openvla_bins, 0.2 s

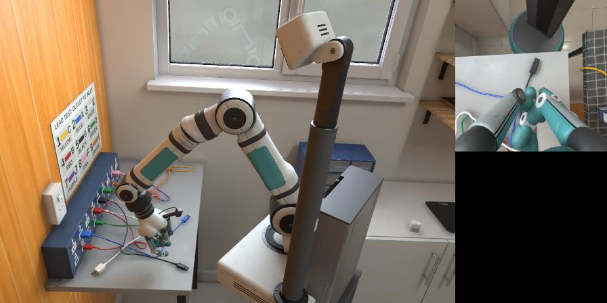R -196 314 1198, 38 81 44, -77 54 -33, 21, tips 0 24 109, -23 9 81, 14 18 147, 4 -8 128, -21 -7 147. Base. Camera 944, 5 -88 -48

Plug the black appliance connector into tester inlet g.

135 135 131 124 150 127 44 128 128 128 128 128 128 128 128 128 128 128 128 128 128 128 128 128 128
